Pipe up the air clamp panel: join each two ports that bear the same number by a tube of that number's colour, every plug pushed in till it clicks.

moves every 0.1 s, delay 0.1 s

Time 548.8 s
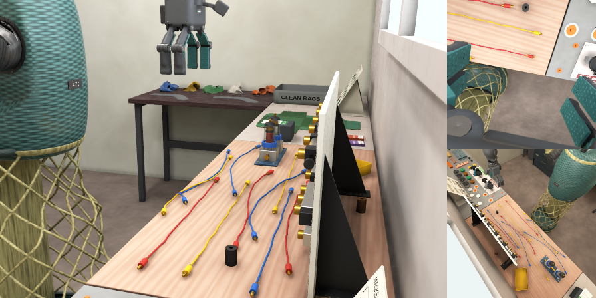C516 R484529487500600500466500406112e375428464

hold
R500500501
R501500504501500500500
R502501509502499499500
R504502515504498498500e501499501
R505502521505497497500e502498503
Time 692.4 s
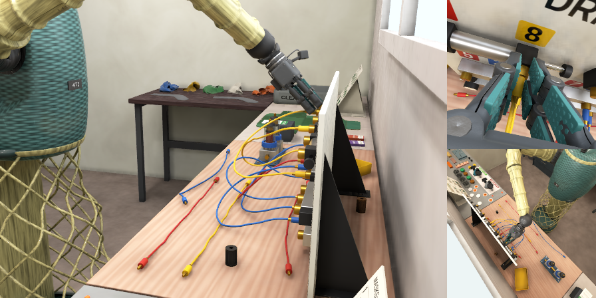C516 R567562577567572482474500403013e454467509

R498500500
hold
R498500500
hold
R500499500500500500500
hold
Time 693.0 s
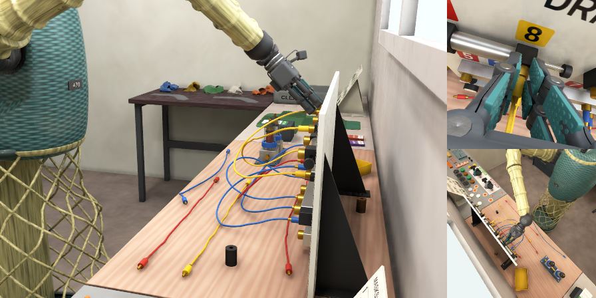C516 R566562577568571482474500403013e453467509

hold
hold
R499500500500500500513
hold
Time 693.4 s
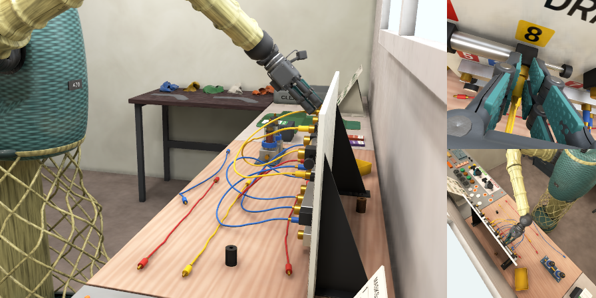C516 R566562577568571482474500403013e453467509

hold
hold
R499499501
R492493503
R481485505
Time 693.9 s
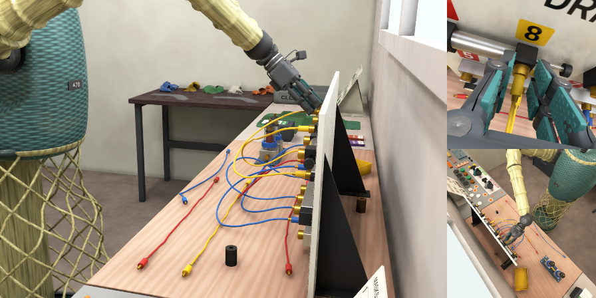C516 R566562577568571482474500403026e453467509

R469478508499502500500
R460477510500503500500
R456484502500506500500
R456493488500509500500e484481491
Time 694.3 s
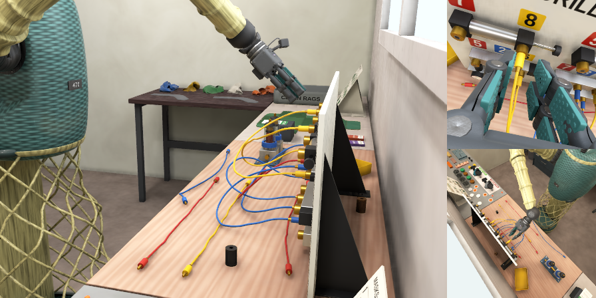C516 R551553580568570480471500404026e448457508

R462502472500511501500e486489484
R470508459500512501500e487495479
R477512452500512501500e487498476
R481514451500512501500e488501476
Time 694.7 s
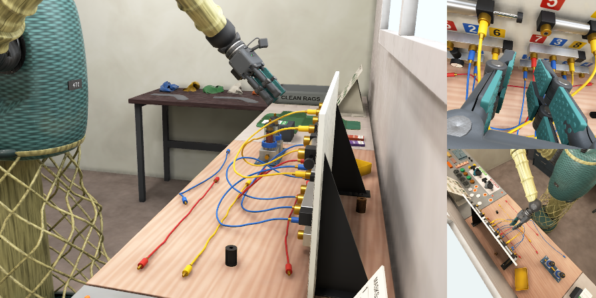C516 R536554567564570469456500410026e441451501

R482514450500512500500e488502476
R482514450499511500500e488503476
R483513450499511501500e487503476
R482513451500512501500e487504476
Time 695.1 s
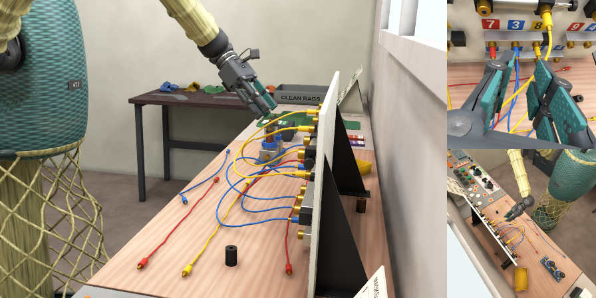C516 R528560545558570459442500419026e435452490

R482513451500512500500e487505476
R482514451500512500500e487506477
R483513451500511500500e486506477
R483513451500511501500e485507477
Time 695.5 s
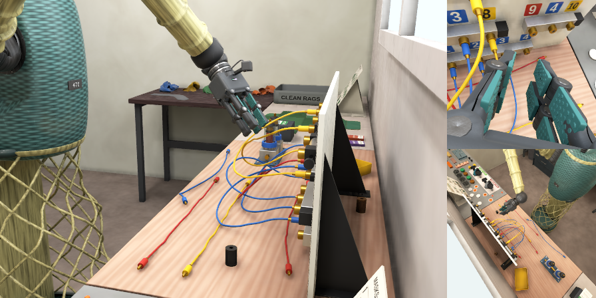C516 R520566523550571449428501430026e429454479

R485516452499512501500e488510478
R489520453499512500500e492513481
R496527456500511500500
R503533461500511500500
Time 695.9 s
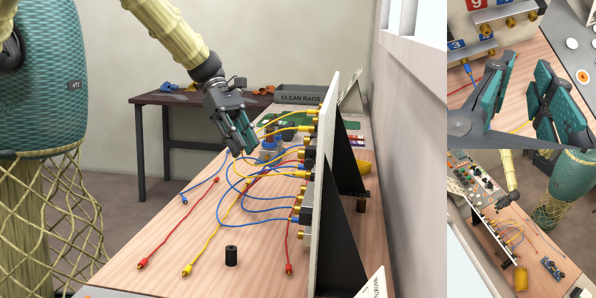C516 R515572504541571442418500442026e424459469

R513538468500511500500
R520542476500511500500
R524543483499511500500e529536509
R526543488499511500500e531540512
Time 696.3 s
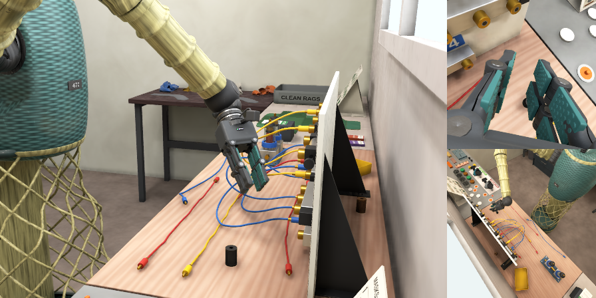C516 R521591488529571436409500459026e430471467

R527542490500509500500
R526539491500507500500
R521532492500505500500
R515523495
